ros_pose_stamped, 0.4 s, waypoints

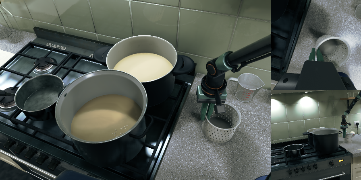R 313 45 82, 0 0 -100, -43 -90 0, 5. Camera -47 375 751, 64 -17 -75, -35 -93 -8
pose: {position: {x: 0.3129, y: 0.0453, z: 0.0817}, orientation: {x: -0.976, y: 0.218, z: -0.001, w: 0.000}}
gripper: {position: 0.0051}

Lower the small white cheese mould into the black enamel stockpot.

pose: {position: {x: 0.3134, y: 0.0459, z: 0.0989}, orientation: {x: -0.976, y: 0.218, z: -0.003, w: 0.001}}
gripper: {position: 0.0031}
